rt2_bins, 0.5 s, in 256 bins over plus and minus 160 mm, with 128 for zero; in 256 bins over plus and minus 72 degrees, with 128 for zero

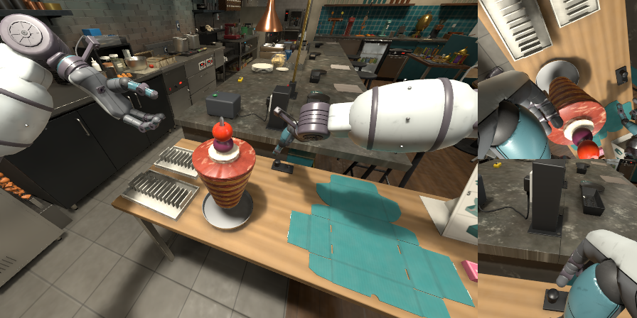R 788 -103 205, 16 36 -92, 90 -43 -2, 32, tips 21 22 153, 22 94 155, 9 55 93. L 623 276 435, -8 -99 -8, 0 -8 100, 43, tips 22 -26 153, 30 -89 155, 6 -89 155. Base. Head 6 41. Camera 222 8 624, 75 8 -66, 10 -99 0

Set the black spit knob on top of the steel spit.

0 171 103 61 127 129 92 185 128 128 128 128 128 128 128 128 128 128 128 128 128 128 128 163 128 128 128 128 128 128 128 128 128 128 128 128 128 128
